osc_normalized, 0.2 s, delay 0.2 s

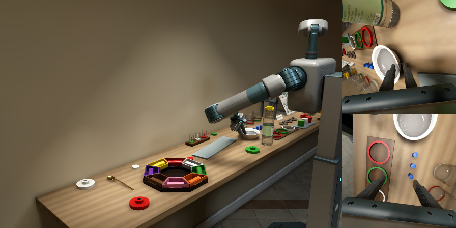R 465 -340 122, 0 0 -100, 100 0 0, 95. L 491 -40 43, 0 -62 -79, -1 79 -62, 24. Base. Camera -639 1829 764, 68 -68 -26, -71 -71 -1

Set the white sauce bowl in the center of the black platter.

[0.000, 0.000, 0.000, 0.000, 0.000, 0.000, -0.48, 0.000, 0.000, -0.002, 0.001, 0.003, -0.002, 0.90, 0.000, 0.000, 0.000]
